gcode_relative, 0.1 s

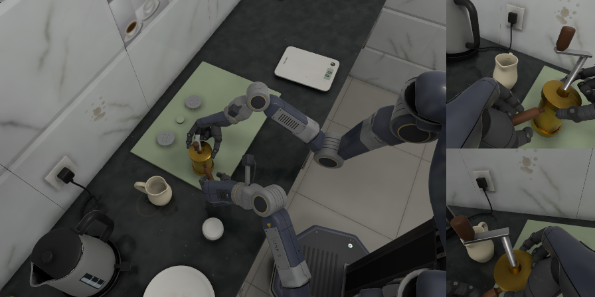R 599 -121 1018, 12 68 -72, 98 -18 -1, 44, tips 13 6 124, 17 86 126, 7 44 64, -10 41 57, -21 40 52. L 543 -54 991, 35 -62 -71, -87 -49 0, 13, tips 15 -28 124, 15 -69 126, 6 -44 75, -10 -40 66, -21 -39 60. Base. Camera 379 317 1881, 16 -46 -87, -96 -27 -3

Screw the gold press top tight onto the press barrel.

T1 G91 G1 X0.1 Y0.4 Z-0.1 A-0.5 B-0.1 C-0.6 S28.9
T2 G91 G1 X0.0 Y0.0 Z0.0 A0.0 B0.0 C0.0 S10.5
